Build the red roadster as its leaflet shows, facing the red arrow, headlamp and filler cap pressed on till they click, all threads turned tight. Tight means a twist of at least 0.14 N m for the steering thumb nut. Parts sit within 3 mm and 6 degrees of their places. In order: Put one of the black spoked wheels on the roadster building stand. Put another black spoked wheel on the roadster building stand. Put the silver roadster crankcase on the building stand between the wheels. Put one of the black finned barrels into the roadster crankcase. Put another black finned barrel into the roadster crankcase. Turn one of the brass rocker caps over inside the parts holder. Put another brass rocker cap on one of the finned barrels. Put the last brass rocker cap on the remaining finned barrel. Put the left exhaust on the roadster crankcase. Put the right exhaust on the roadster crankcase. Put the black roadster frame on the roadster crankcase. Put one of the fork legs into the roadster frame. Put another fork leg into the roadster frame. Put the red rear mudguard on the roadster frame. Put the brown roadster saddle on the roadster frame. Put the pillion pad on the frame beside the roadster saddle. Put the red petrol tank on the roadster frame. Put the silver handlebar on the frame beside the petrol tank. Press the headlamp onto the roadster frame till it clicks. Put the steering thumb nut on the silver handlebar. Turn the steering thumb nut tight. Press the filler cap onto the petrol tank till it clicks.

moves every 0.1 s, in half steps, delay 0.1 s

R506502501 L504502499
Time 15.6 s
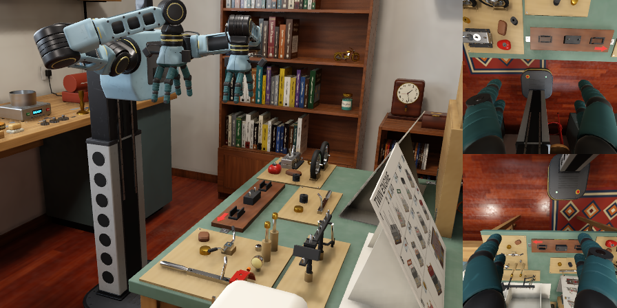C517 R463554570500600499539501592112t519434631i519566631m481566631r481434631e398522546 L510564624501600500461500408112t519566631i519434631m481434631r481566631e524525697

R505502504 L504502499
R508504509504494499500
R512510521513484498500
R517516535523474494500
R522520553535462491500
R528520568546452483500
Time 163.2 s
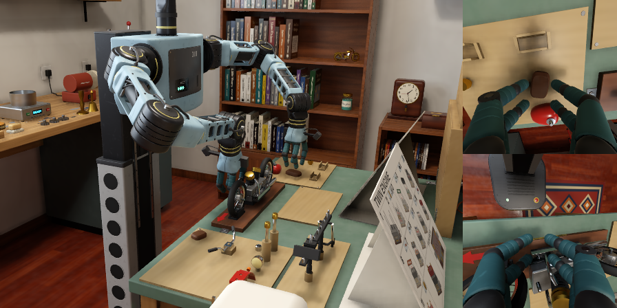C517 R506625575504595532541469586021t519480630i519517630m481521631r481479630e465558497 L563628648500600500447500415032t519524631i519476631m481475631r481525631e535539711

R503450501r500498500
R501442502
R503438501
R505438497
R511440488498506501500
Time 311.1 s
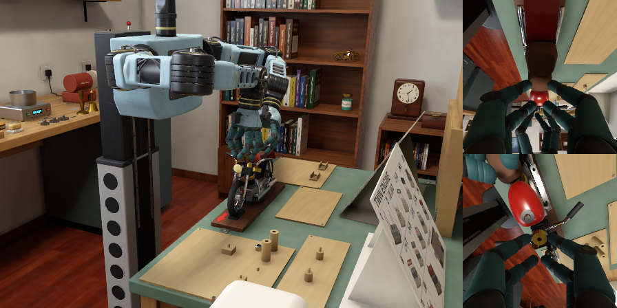C517 R513596564490599491566500425023t519480631i519519631m481509628r481490628e485531506 L527598592476579443592499460022t518519630i519481630m481487628r481513628e542543701

R521504495500368500500m500507502r500493502e480496482
R523502499498368501500m500504501
R524504503498366501500
R523504506498372501500m500502500
R518502505500406500500r500499500
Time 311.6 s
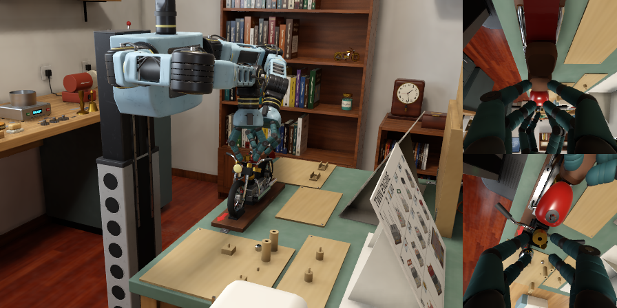C517 R517596563502599487599500515031t519477631i519523632m481522631r481478631e485530505 L527598592476579443591499460022t518518630i519481630m481487628r481513628e542541701

hold
hold
R507504503500494500500
hold
hold
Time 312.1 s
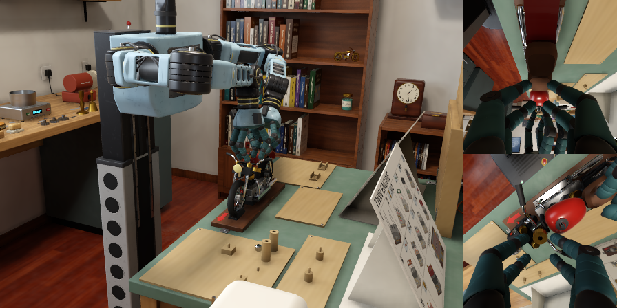C517 R518596563507599488585500553031t519477631i519523631m481523631r481477631e484530505 L527598592476579443591499460022t518518630i519481630m481487628r481513628e542541701

R504504502
Ri500501500
Rt500510500i500495500m500490500r500505500
hold
R504504502500502500500t500505500i500495500m500495500r500505500
R504502499500506500500i500495500m500496500r500505500
R502502499500532500500i500495500r500505500
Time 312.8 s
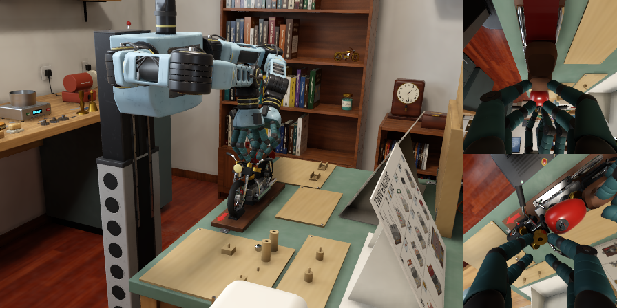C517 R518596563507599488585500553019t519484631i519519631m481516631r481481631e484530505 L527598592476579443591499460022t518519630i519481630m481487628r481513628e542541701

R496502498500570500500t500501500i500499500m500499500r500501500e486500487
R491504497500608500500t500507498i500491497m500492497r500508497 Le511510480
R486504497500630500500t500513495i500483492m500484493r500515493e486500487
R485504503501638502500t500516493i500477489m500479490r500520490e486504487 Le510512483
R486502505499640503500m500485492r500515493e486500487
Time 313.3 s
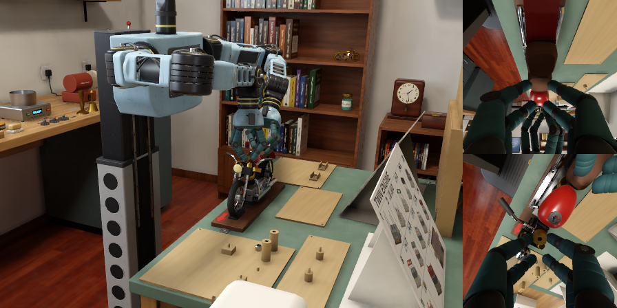C517 R516596563502599487600500509016t519484631i519517631m481508629r481490629e484531505 L527598592476579443591499460022t518519630i519481630m481487628r481513628e542542701

R487504509499642503500t500516493i500477489m500488493
R489502512500642500500t500515494m500488494
R491502516500642500500
R494502516500642500500e475506478 Le512504482
R499502516500620500500
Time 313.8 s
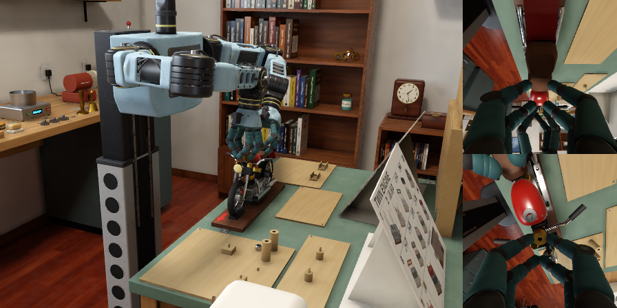C517 R513596564490599492565500424015t518485630i519516631m481505627r481493627e485532505 L527598592476579443591499460022t518519630i519481630m481487628r481513628e542542701

R501502512500578500500
hold
R504502502501514502500
hold
hold
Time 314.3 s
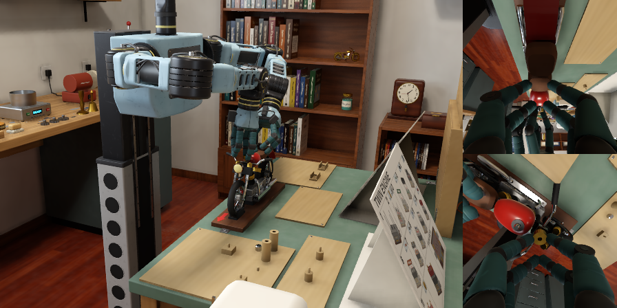C517 R512596567487599498517500401015t518485630i519516631m481504628r481493628e484533504 L527598592476579443592499460022t518519630i519481630m481487628r481513628e542542701

hold
R506502498500484500500t500508497i500488496m500494497r500506497
R507502495500464500500t500501500i500501500m500501500r500501500
R509502492500430500500t500498500i500502500m500502500r500498500
R511502488500402500500t500496500i500504500m500504500r500496500
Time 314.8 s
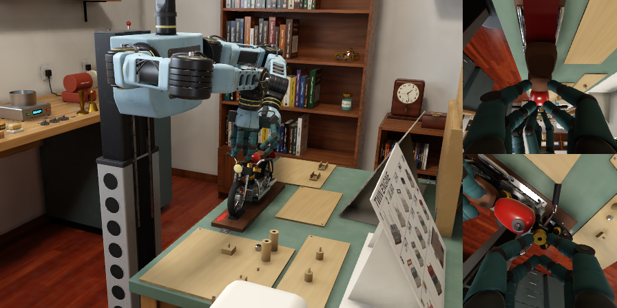C517 R512596566487599498523501403016t519484631i519517631m481505628r481493628e484533504 L527598592476579443592499460022t518519630i519481630m481487628r481513628e542542701

R514504485500380500500t500493500i500507500m500511501r500490501e488490489
R515504487498372501500t500492500i500506500m500513502r500488502 Le509512482
R520504491500368500500t500496500i500503500m500512503r500489503
R520504494500368500500t500499500m500508502
R524502496500366500500m500505501r500495501e480490482
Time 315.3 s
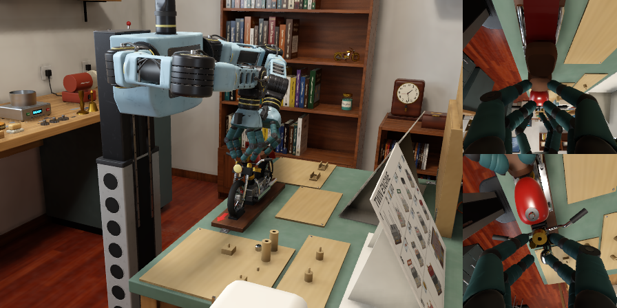C517 R513596564492599489583501445032t519476631i519523631m481518630r481482630e485532505 L527598592476579443591499460022t518519630i519481630m481487628r481513628e542542701

R523502499500366500500e480486485
R523502501500366500500m500502500e478486481 Le511506480
R522504504498374501500
R518502505500408500500
R512504504500446500500
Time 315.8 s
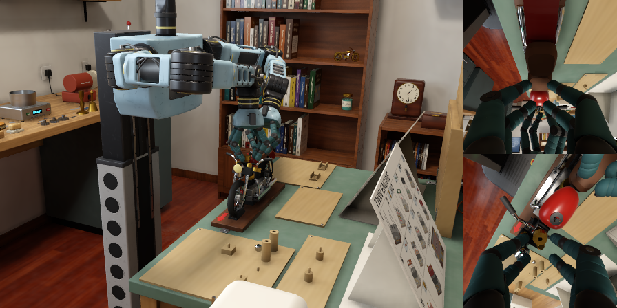C517 R517596563504599487595500531031t519476631i519523631m481523631r481477631e484530505 L527598592476579443592499460022t518519630i519481630m481487628r481513628e542543701

R507504503500478500500
hold
hold
hold
Rt500506500i500495500m500495500r500505500
R504502502500502500500t500511500m500490500r500510500
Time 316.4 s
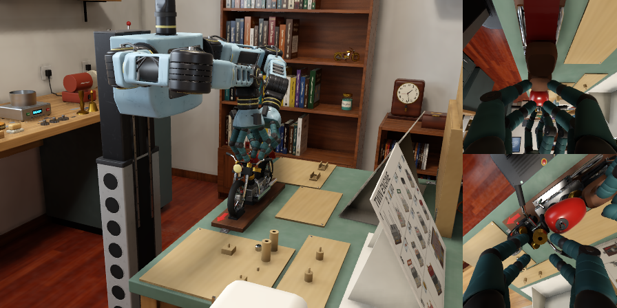C517 R518596563507599488585500552031t519476631i519523631m481523631r481477631e484530505 L527598592476579443591499460022t518518630i519480630m481487628r481513628e542542701

R506502501500506500500t500507500i500495500
R503502501500516500500t500505500i500495500m500496500r500504500
R499504498500550500500t500501500i500499500
R493504497500588500500t500507498i500491497m500493498r500506498
R489504498500618500500t500512495i500483493m500485494r500515494e489504491
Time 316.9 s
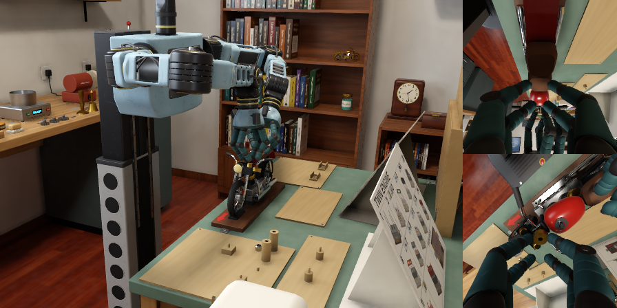C517 R518596563506599488589500545018t518484632i519518632m481515631r481485631e484530505 L527598592476579443592499460022t518519630i519481630m481487628r481513628e542542701

R486504500498632501500t500516493i500478490m500479490r500520490e489502491
R486502505498638501500m500485492r500516492e488502489
R487502506501640502500t500516494i500477490m500488494e484506484 Le512502479
R490502510500640500500m500488494r500512494
R491502511500640500500
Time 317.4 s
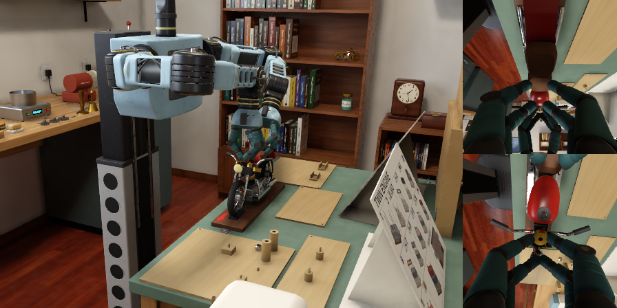C517 R515596563496599487596500471015t518486631i519517631m481505627r481494627e485531506 L527598592476579443592499460022t518519630i519481630m481487628r481513628e542543701

R493502515500640500500
R495502518500634500500
R499502513500598500500t500515493i500479490
hold
Ri500480491m500489494r500511495
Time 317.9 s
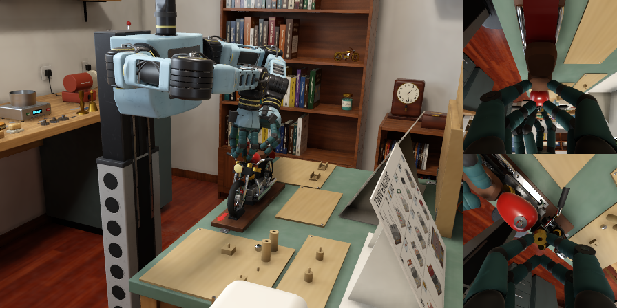C517 R512596566487599496534500406015t518486631i519516631m481505627r481494627e484533505 L527598592476579443592499460022t518519630i519481630m481487628r481513628e542542701

R506502501500508500500
Ri500478490m500488494r500512494
R504502499
hold
R504502499500498500500t500512495i500483493m500491495r500509495e481494484
R506502498500486500500t500504498i500494498m500497498r500503498e483494485
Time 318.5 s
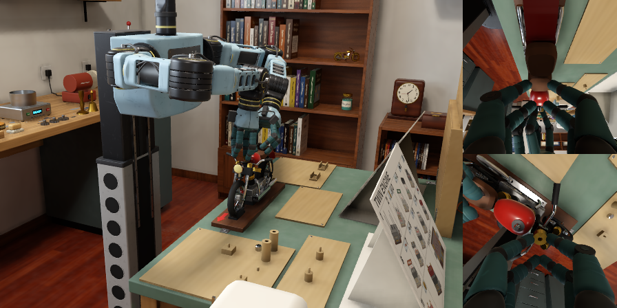C517 R512596567487599498517500401015t518485631i519516631m481505628r481494627e484534504 L527598592476579443592499460022t518519630i519481630m481487628r481513628e542542701

R507502495500470500500t500499500i500501500m500501500r500499500
R507502493500436500500t500497500i500503500m500503500r500497500
R509502489500406500500t500496500i500505500m500505500r500495500
R514502488498382501500t500493500i500509500m500512502r500489502e490490492
R518504488498372501500t500493500i500506500m500513503r500488503e488488489 Le511502480
